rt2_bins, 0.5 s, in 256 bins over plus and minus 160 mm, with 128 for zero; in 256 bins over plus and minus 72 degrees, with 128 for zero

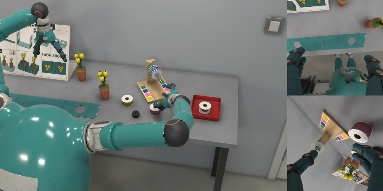R 491 -360 113, 67 55 -50, -72 32 -61, 77, tips 0 -48 145, 12 46 147, -12 47 147. L 408 163 289, 0 0 -100, 0 -100 0, 126, tips 0 75 145, 12 -74 147, -12 -74 147. Base. Camera -768 -719 1272, 70 25 -66, 32 -95 -2

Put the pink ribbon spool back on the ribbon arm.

0 117 131 116 109 151 126 98 128 128 128 128 128 128 128 128 128 128 128 128 128 128 128 0 128 128 128 128 128 128 128 128 128 128 128 128
